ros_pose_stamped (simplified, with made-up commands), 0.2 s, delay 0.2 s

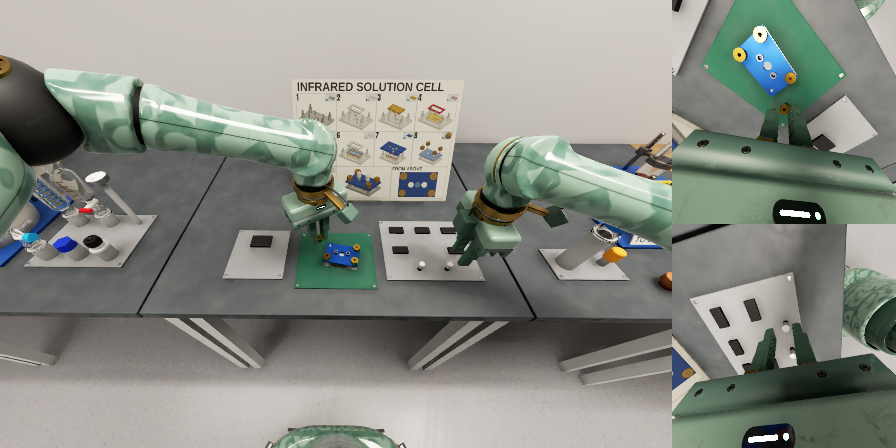R 460 -251 68, 1 0 -100, -100 0 -1, 24. L 505 40 66, 0 -1 -100, -50 87 -1, 14. Base. Head 1 49. Camera 192 0 461, 66 1 -75, 1 -100 0
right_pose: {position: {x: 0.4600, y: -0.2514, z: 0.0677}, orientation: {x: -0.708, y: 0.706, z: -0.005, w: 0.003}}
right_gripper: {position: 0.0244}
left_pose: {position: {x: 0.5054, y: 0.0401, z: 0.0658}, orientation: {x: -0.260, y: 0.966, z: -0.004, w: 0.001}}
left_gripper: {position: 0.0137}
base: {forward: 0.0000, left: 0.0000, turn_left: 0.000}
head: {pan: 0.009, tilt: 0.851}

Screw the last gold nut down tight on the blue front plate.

right_pose: {position: {x: 0.4599, y: -0.2511, z: 0.0678}, orientation: {x: -0.708, y: 0.706, z: -0.005, w: 0.003}}
left_pose: {position: {x: 0.5087, y: 0.0179, z: 0.0576}, orientation: {x: -0.390, y: 0.921, z: -0.006, w: 0.000}}
left_gripper: {position: 0.0090}
base: {forward: 0.0000, left: -0.0001, turn_left: 0.000}
